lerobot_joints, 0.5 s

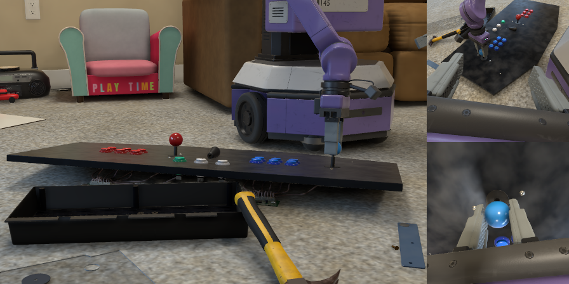R joints 109 32 23 96 -73 -40 -157, 503 -292 94, 10 -9 -99, 65 -75 13, 33. L joints 131 37 19 115 57 -56 36, 429 64 339, -7 -94 -32, -93 18 -33, 94. Torso joints 97. Camera 1527 -1069 389, -89 41 -22, 42 91 -1
{"right_j1.pos": 109.4, "right_j2.pos": 31.6, "right_j3.pos": 23.1, "right_j4.pos": 95.7, "right_j5.pos": -72.5, "right_j6.pos": -39.9, "right_j7.pos": -156.6, "right_grip.pos": 35, "left_j1.pos": 131.5, "left_j2.pos": 36.7, "left_j3.pos": 19.4, "left_j4.pos": 114.6, "left_j5.pos": 57.2, "left_j6.pos": -55.9, "left_j7.pos": 35.7, "left_grip.pos": 100, "t1.pos": 96.9}

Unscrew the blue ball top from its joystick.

{"right_j1.pos": 110.2, "right_j2.pos": 30.4, "right_j3.pos": 21.8, "right_j4.pos": 95.9, "right_j5.pos": -71.7, "right_j6.pos": -38.9, "right_j7.pos": -148.5, "right_grip.pos": 50, "left_j1.pos": 131.5, "left_j2.pos": 36.7, "left_j3.pos": 19.4, "left_j4.pos": 114.6, "left_j5.pos": 57.2, "left_j6.pos": -55.9, "left_j7.pos": 35.7, "left_grip.pos": 100, "t1.pos": 96.9}
